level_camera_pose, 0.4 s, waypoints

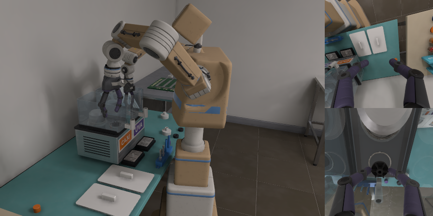R -192 602 1544, 2 100 1, 33 -1 94, 37, tips 0 -25 146, 0 29 146. L -189 394 943, -8 100 4, -50 0 -86, 48, tips 0 33 146, 0 -32 146. Base. Camera 868, 1 37 93, 100 -3 0
R452650636502600501533499594037t500500500i500500500 L453598486492600504450500414048t500500500i500500500 B500500500

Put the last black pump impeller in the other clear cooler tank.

R452652636501600501534499594022t500505498i500492499 L453598486492600504450500414049t500500499
